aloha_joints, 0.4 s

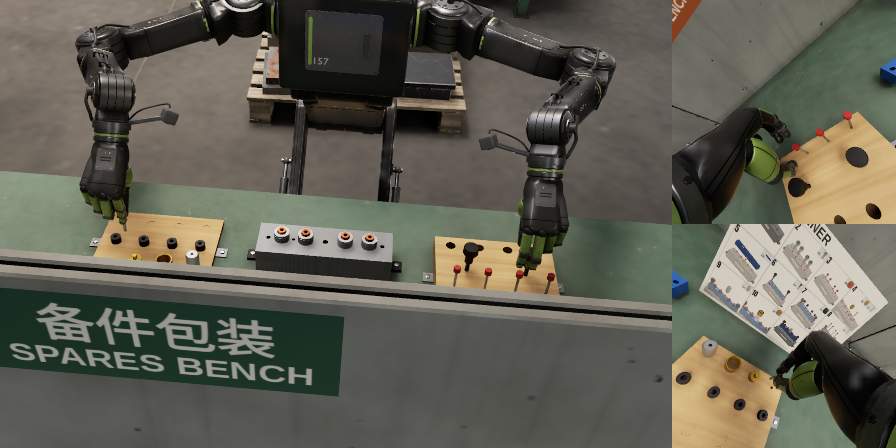R joints 72 62 -58 94 66 -74 28, 560 -363 930, -2 0 -100, 100 0 -2, 0, tips 14 34 125, 17 51 125, 6 43 69, -10 40 62, -20 38 57. L joints 88 64 -79 92 71 -67 31, 570 363 940, 0 0 -100, -100 -1 0, 37, tips 15 -21 124, 24 -73 125, 6 -72 125, -10 -40 66, -21 -39 59. Torso joints 333. Base. Camera 1545 74 1869, -73 -3 -68, -8 100 4
[1.534, 1.109, -1.376, 1.601, 1.237, -1.167, 0.539, 0.38, 0.015, -0.021, 0.124, 0.024, -0.073, 0.125, 0.006, -0.072, 0.125, -0.010, -0.040, 0.066, -0.021, -0.039, 0.059, 1.254, 1.086, -1.014, 1.632, 1.146, -1.288, 0.482, 0.00, 0.014, 0.034, 0.125, 0.017, 0.051, 0.125, 0.006, 0.043, 0.069, -0.010, 0.040, 0.062, -0.020, 0.038, 0.057, 0.333, 0.000, 0.000, 0.000]

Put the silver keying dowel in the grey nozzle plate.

[1.534, 1.110, -1.376, 1.602, 1.237, -1.167, 0.538, 0.38, 0.015, -0.021, 0.124, 0.023, -0.073, 0.125, 0.006, -0.072, 0.125, -0.010, -0.040, 0.066, -0.021, -0.039, 0.059, 1.293, 0.918, -1.049, 1.781, 1.047, -1.475, 0.744, 0.00, 0.016, 0.043, 0.123, 0.018, 0.047, 0.123, 0.006, 0.043, 0.069, -0.010, 0.040, 0.062, -0.019, 0.038, 0.057, 0.333, 0.000, 0.000, 0.000]
